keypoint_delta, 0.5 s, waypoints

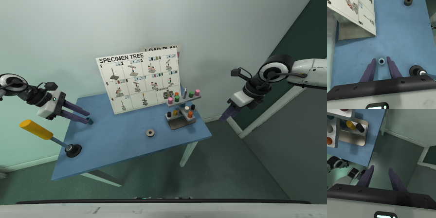R 301 417 303, -4 100 8, 90 0 44, 56. L -399 456 328, 40 91 15, 35 0 -94, 41. Base. Head 0 50. Camera 1308, 0 76 65, 100 0 0

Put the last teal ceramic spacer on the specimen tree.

R500500500 L500521500
